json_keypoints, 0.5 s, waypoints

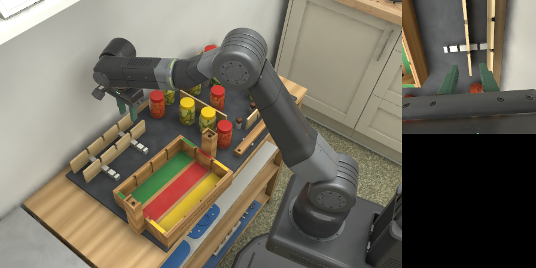R 689 -1 149, 0 0 -100, 98 -21 0, 36. Base. Camera 158 679 1056, 25 -59 -77, -91 -42 3
{"arm": {"points": [689.1, -0.6, 269.2, 661.5, 5.0, 149.3, 716.3, -6.6, 149.2]}, "base": [0.0, 0.0, 0.000]}

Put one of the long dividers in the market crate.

{"arm": {"points": [699.6, 51.3, 218.8, 681.2, 55.0, 98.8, 718.4, 47.1, 98.8]}, "base": [0.0, 0.1, 0.000]}
